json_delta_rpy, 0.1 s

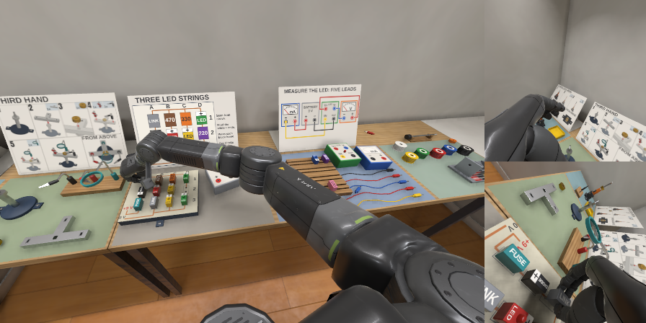R 639 100 60, 36 -9 -93, 28 96 1, 12, tips 14 32 124, 23 59 125, 6 59 125, -10 43 56, -22 42 51. L 435 370 440, 77 -22 -60, -50 -79 -35, 96, tips 15 12 123, 21 -106 124, 4 -106 125, -13 -107 122, -28 -104 102. Base. Head -25 40. Camera 100 -34 561, 65 -33 -69, -43 -90 3

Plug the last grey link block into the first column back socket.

{"right": {"position": {"x": -0.1, "y": -0.5, "z": -1.1}, "grip": 0.00}, "left": {"position": {"x": -0.6, "y": 0.0, "z": 0.2}}}
